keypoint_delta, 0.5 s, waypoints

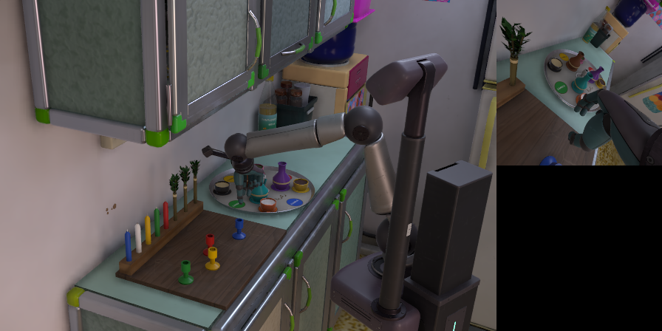R 9 865 1693, 0 100 0, 29 0 96, 39, tips 14 20 124, 24 74 126, 7 74 125, -10 40 66, -21 39 59. Base. Camera 976, 1 41 91, 100 -3 0

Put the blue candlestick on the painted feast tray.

R489516420502500494498500505t500500500i500500500m500500500r500500500l501500500
